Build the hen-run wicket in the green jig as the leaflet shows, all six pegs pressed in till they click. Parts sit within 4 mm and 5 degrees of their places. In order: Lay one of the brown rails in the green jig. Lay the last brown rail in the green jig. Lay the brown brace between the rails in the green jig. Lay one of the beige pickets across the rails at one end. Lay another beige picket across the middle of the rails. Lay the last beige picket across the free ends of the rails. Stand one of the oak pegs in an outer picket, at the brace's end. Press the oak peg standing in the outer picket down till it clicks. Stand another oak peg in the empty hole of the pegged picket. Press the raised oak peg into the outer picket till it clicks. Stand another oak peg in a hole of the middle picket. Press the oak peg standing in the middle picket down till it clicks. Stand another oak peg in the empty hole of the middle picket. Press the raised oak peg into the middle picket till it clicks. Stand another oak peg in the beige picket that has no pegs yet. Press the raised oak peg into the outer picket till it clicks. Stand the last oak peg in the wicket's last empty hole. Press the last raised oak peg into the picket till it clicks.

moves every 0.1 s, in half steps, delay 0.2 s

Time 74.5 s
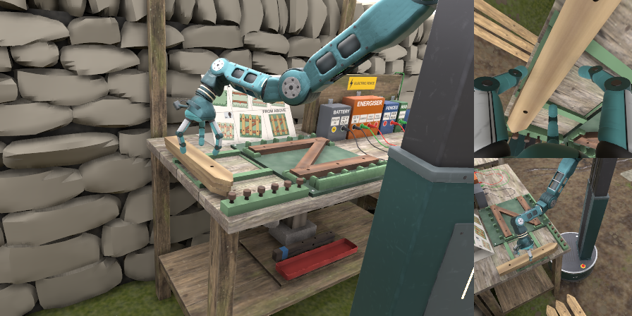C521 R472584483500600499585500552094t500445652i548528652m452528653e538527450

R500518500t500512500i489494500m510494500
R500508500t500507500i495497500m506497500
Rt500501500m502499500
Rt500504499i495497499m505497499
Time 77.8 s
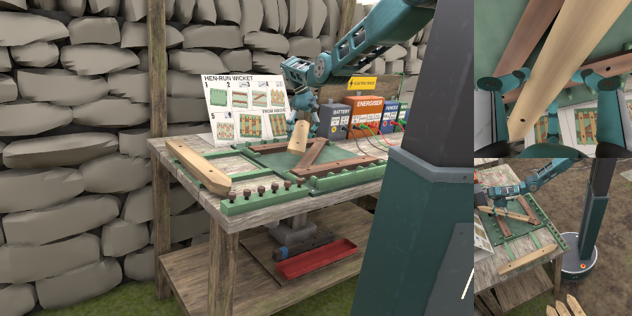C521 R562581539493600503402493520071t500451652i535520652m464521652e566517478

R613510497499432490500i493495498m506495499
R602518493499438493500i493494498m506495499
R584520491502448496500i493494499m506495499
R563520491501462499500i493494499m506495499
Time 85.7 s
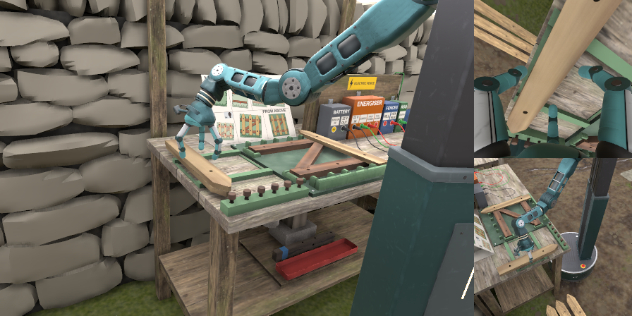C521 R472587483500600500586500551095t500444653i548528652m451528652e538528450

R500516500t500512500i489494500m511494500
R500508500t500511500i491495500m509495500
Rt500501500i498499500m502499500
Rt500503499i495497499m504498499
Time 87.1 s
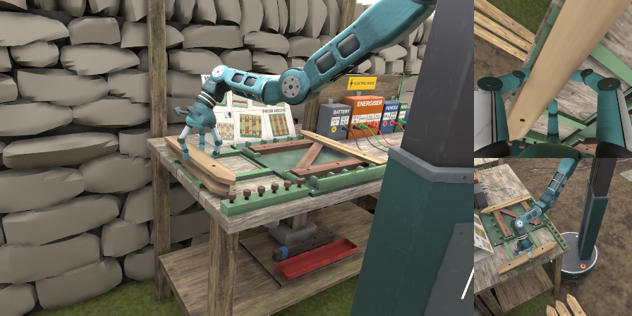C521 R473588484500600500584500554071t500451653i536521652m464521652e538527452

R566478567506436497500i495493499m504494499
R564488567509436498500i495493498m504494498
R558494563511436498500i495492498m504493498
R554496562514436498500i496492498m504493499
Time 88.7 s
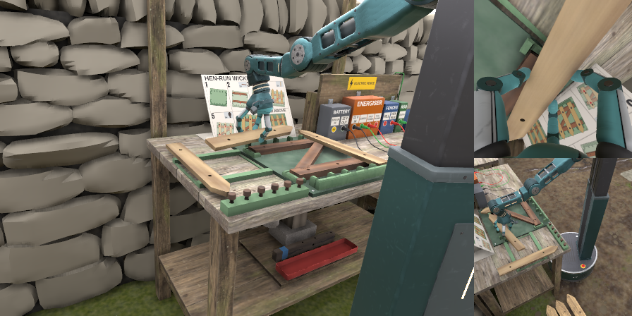C521 R517581530483597517431476568071t500451653i536521652m464521652e548509476

R576504501494438481500i497492499m502492499
R579504498495438483500i497492499m502492499
R584504491496436484500i497492499m502492499
R590502483498436486500i497492499m502492499
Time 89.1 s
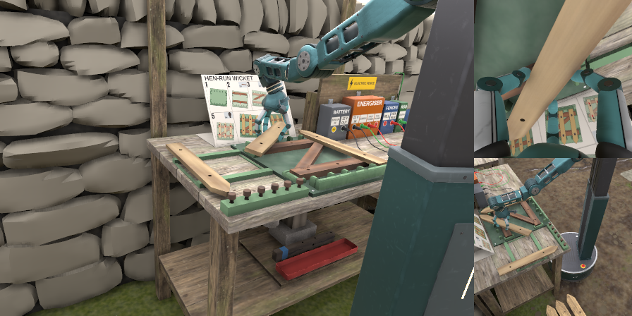C521 R532582531488599506406487532071t500451653i536521652m464521652e553514475

R593502474498436489500i497492499m502492499
R593504469500436492500i497492499m502492499
R588512466502442493500i497492499m502492499
R575518467502450496500i497492499m502492499
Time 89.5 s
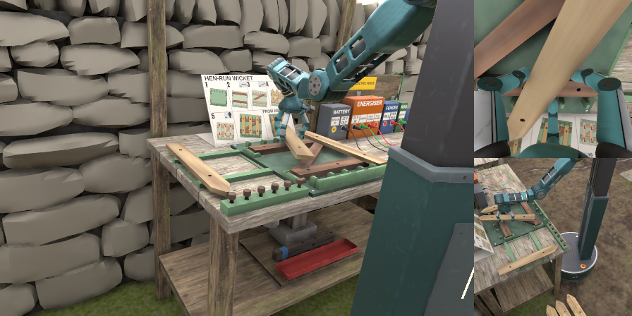C521 R551582528496600500401496488071t500451653i536521652m464521652e562530466

R555518474500464497500i497492499m502492499
R536516483500476497500i497492499m502492499
R517508492501488499500i497492499m502492499
R504504496i497492499m502492499
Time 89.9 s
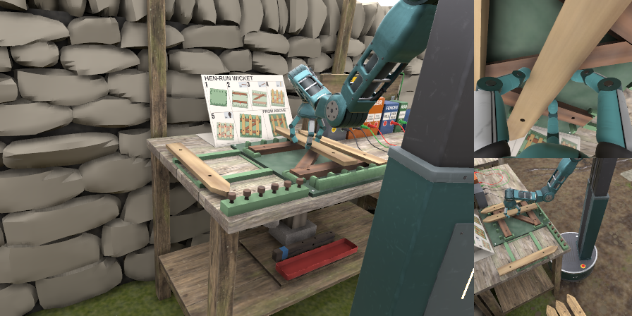C521 R565585522499600500410499456071t500451653i536521652m464521652e572542453

Ri497492499m502492499
Ri497492499m502492499
R500498500i497492499m502492499
Ri497492499m502492499
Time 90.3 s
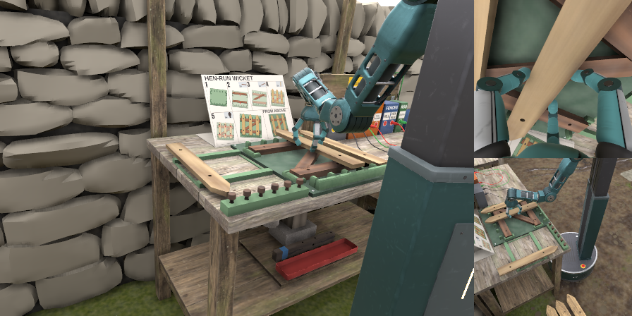C521 R569587521500600500414500449071t500451653i536521652m464521652e573544450

Ri497492499m502492499
Ri497492499m502492499
Ri497492499m502492499
R499500499i497492499m502492499
R497502497500498497500i497492499m502492499
R497506497i497492499m502492499
R499510499500500500500i497492499m502492499
R499512499i497492499m502492499
R500514500i497492499m502492499
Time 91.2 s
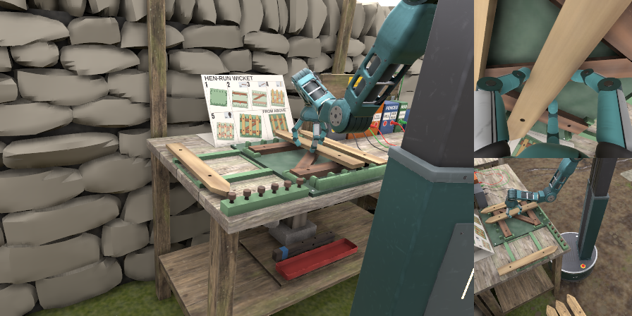C521 R568588520501600500414501448071t500451653i536521652m464521652e573544450

R500512500i497492499m502492499
R500508500i497492499m502492499
Ri497492499m502492499
Ri497492499m502492499
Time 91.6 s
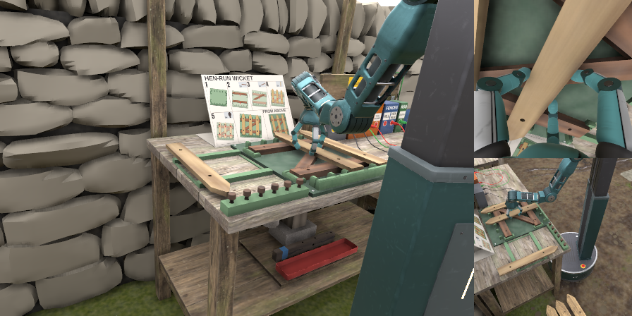C521 R568591520500600500414500449071t500451653i536521652m464521652e573544449

Ri497492499m502492499
Ri497492499m502492499
R500500500t500509499i497495500m502495500
Rt500503500i499498500m500498500
Rt500499500i501500500m499500500
Rt500499500i501501500m499501500
Rt500499500i502501500m498501500
Rt500498500i503502500m498501500
Rt500495500i508504500m493504500
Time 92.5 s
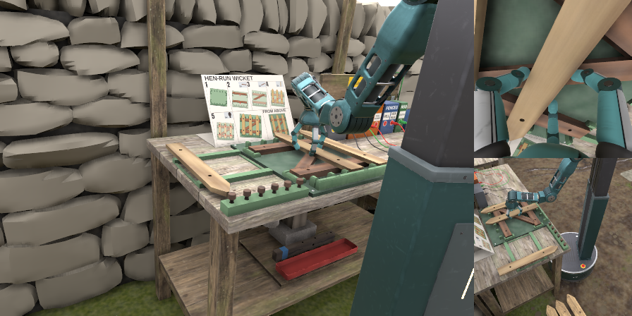C521 R568591520500600500414500449074t500448653i536521652m463521652e573544449

Rt500493500i512507500m490506500
Rt500497500i512507500
Rt500501500i510506500
Rt500503500i507504500
R500498500
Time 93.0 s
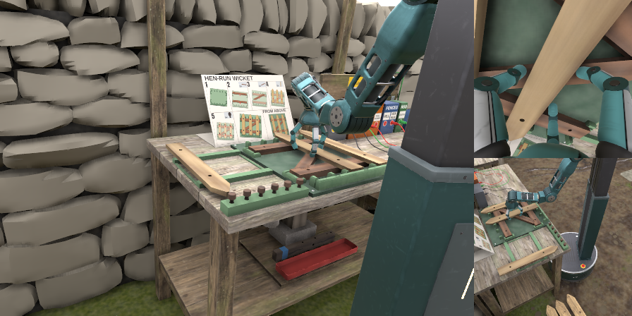C521 R568591520500600500414500449093t500442653i547527652m454526652e573544449

R500496500i501501500
R496484501500502500500i497498501
R488470505500506500500i495497501
R463466515500522500500
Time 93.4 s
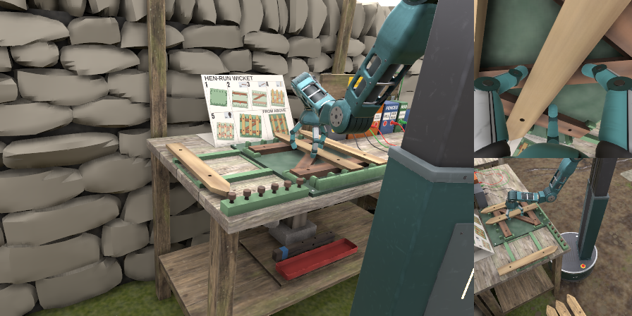C521 R568591520500600500414500449097t500445653i553531652m453527652e573544449

R437472526500540503500t500499500i498499500m499501501
R414480533498554504500
R402488532500560506500
R398494528502564509500
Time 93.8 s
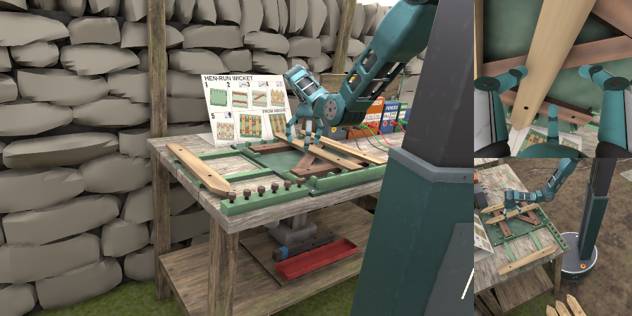C521 R561585523500600501407500462094t500445653i549528653m452528652e569540456

R401498520504564510500
R407498511507564513500
R412496505508564515500
R417494498508564517500
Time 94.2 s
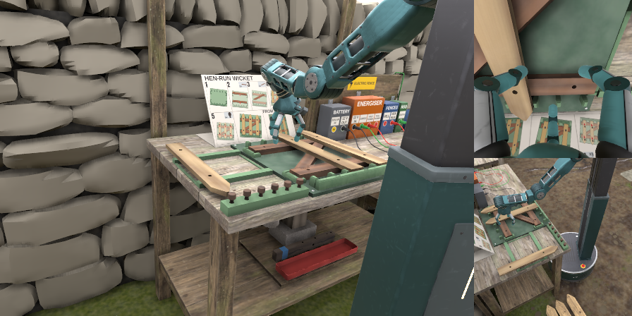C521 R541583529495600503400495505095t500444653i548528653m451528653e556523469

R420492495508564517500
R424494491508562517500
R427492485508562517500
R433494477504564516500
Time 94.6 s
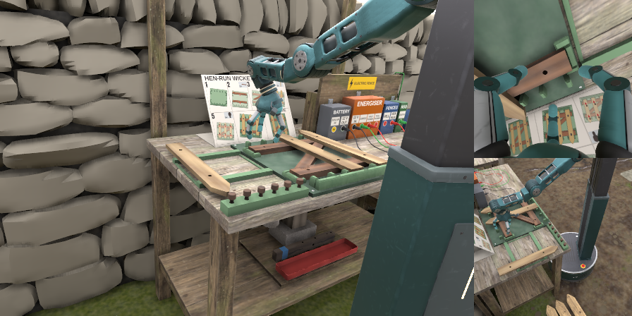C521 R523582529487598512414483547095t500444653i548528653m452528653e548511474

R438498470498564513500
R444500459492564510500
R450502451488564505500
R454502444486562502500
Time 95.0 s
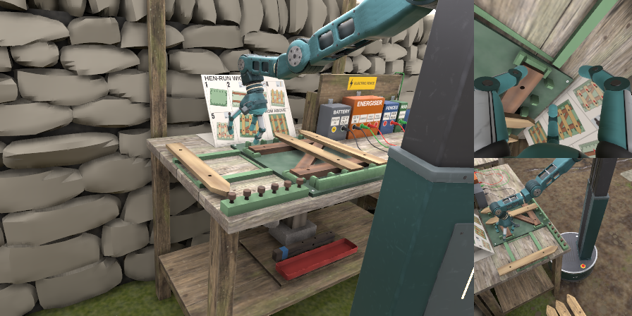C521 R509581525485597522444474579095t500444653i548528653m452528653e544509473

R456498443482562501500
R456498440480562499500
R456498443482564501500
R452500441484564501500
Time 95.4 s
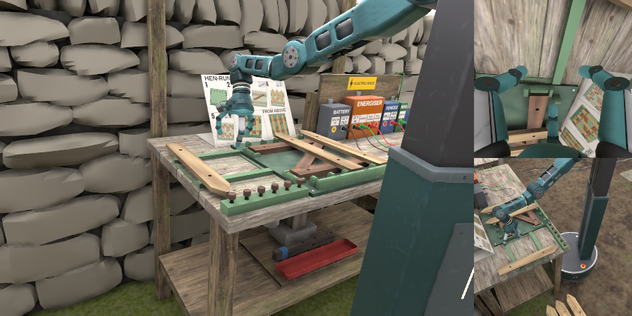C521 R499581514492598517485482597095t500444653i548528653m452528653e540510470

R449500444484564501500
R447502445487564501500
R446506447489564499500
R446514444492564500500
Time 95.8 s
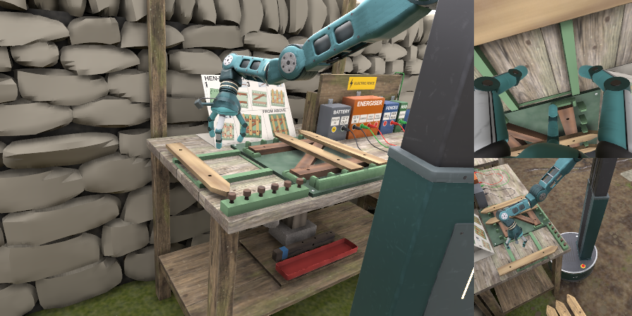C521 R489581502498600508529493595095t500444653i548528653m452528653e538514465

R449518447493564501500
R457526450496558501500
R465526456499550501500
R475524466499536501500
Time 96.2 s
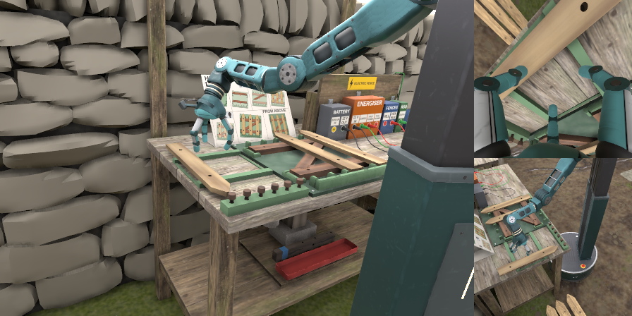C521 R478583491500600502568499573095t500444653i548528653m452528653e537521457

R485520478500524503500
R493512490500512503500
hold
R500498500500500500500
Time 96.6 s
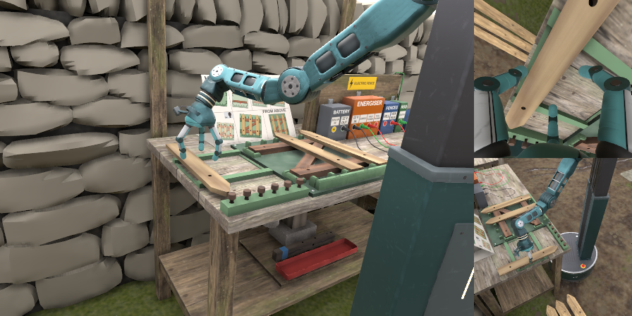C521 R472588484500600500585500553095t500444653i548528653m452528653e538527450

hold
hold
hold
R500506500
R499514501500500497500
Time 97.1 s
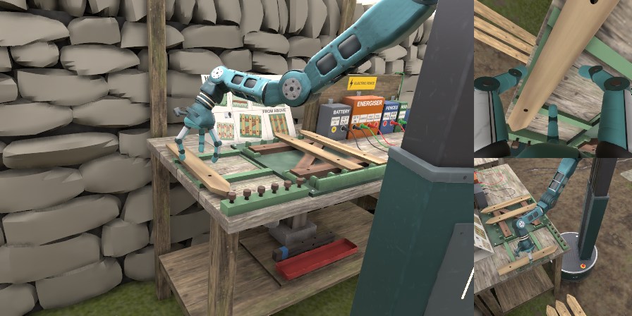C521 R472589483500600500587500550095t500444653i548528653m452528653e538528450

R500524500
R500528500t500502500i498499500m502499500
R500526500t500508500i493496500m507496500
R499518501t500512500i490494500m510494500
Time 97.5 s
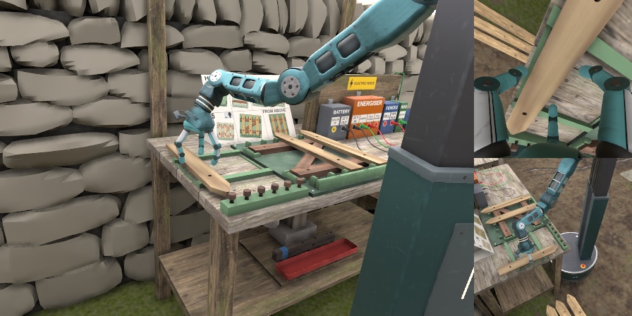C521 R472592483501600500587499550095t500444653i548528653m452528653e537527450

Rt500511500i490494500m510494500
Rt500500499i499499499m501499499
Rt500502499i496498499m503498499
R501502499t500507498i493496498m507496498
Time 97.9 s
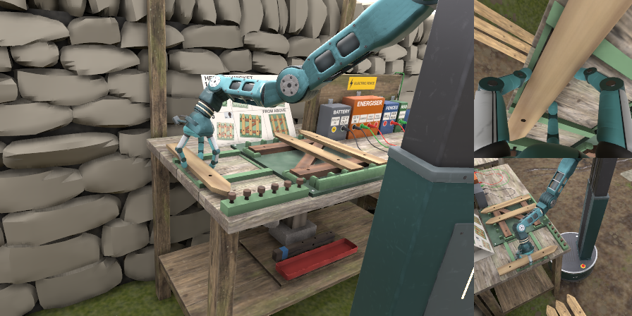C521 R471595483501600500587499550078t500452653i541524653m460523653e537526451

hold
R500500500t500513498i490494498m510494498
Ri491494499m509494499
Rt500512499i492494499m508495499
R500496500i493495499m506495499
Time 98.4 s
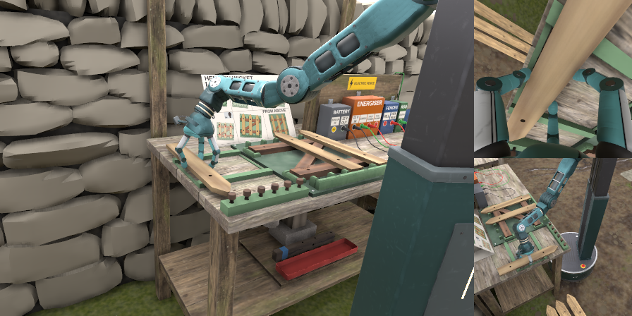C521 R472595483501600500587499550073t500452652i538522652m463522652e537526450

R501482501497498500500i494495499m506495499
R504464504494494500500i494495499m505495499
R516444518496480498500i495494499m505494499
R535438533499464499500i495494499m505494499
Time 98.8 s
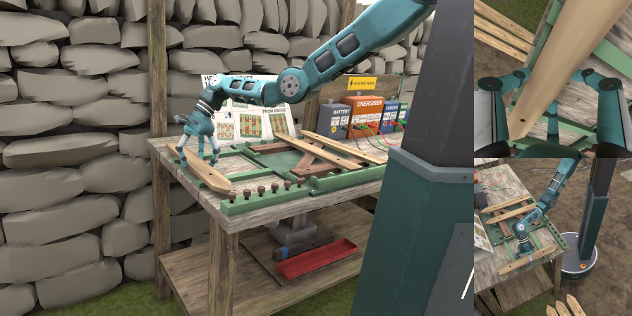C521 R472593483501600499586500551072t500451653i537521652m463521652e537526451

R553448552503450500500i495493499m505494499
R562464562507440499500i495493499m505493499
R566480567509434498500i495493499m504493499
R564488567511434498500i495493499m504493499
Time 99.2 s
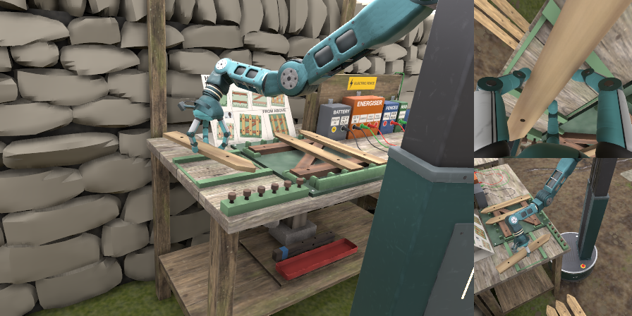C521 R479583491501600500569499572072t500451653i537521652m463521652e538523456

R558492563513434499500i496492499m504493499
R553496560514434498500i496492499m504493499
R546496559517436498500i496492499m504492499
R543498556517436498500i496492499m503492499
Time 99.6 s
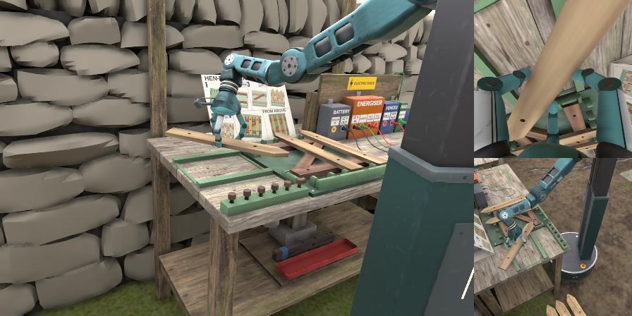C521 R491581503501600508535492594072t500451653i537521652m463521652e539516465

R540500556517436498500i497492499m503492499
R537500555517436498500i497492499m503492499
R540500553516436499500i497492499m503492499
R545500549511436501500i497492499m502492499
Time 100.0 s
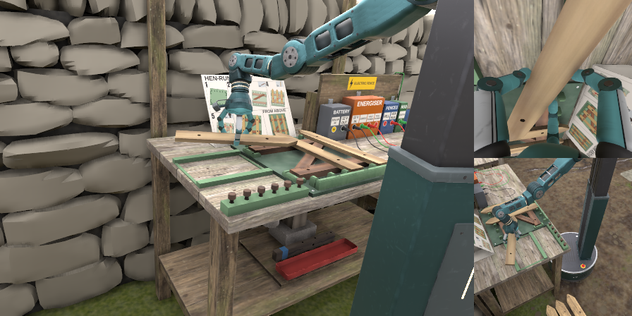C521 R501581516495598520484479597072t500451653i537521652m463521652e540510470

R549502542506436500500i497492499m502492499
R551500535501436499500i497492499m502492499
R557500524496436496500i497492499m503492499
R562500517493436493500i497492499m503492499
